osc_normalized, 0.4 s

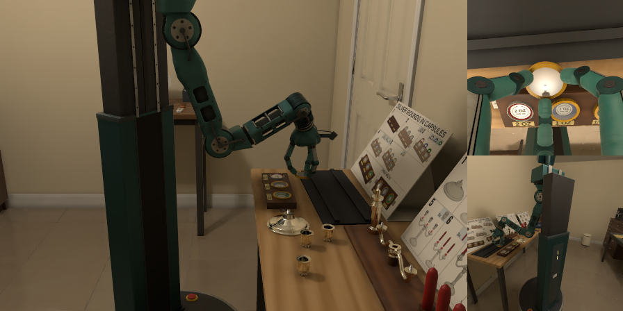R 322 316 67, 1 0 -100, 6 -100 0, 40, tips 0 -25 152, 26 15 152, -26 15 152. Base. Camera 968 -994 602, -55 77 -32, 81 58 0

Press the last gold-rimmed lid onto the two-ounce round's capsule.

[-0.477, -0.032, -0.026, 0.000, 0.000, 0.000, 0.66, 0.000, 0.000, 0.000, 0.000, 0.000, 0.000, 0.000, 0.000, 0.000, 0.000, 0.000, 0.000]
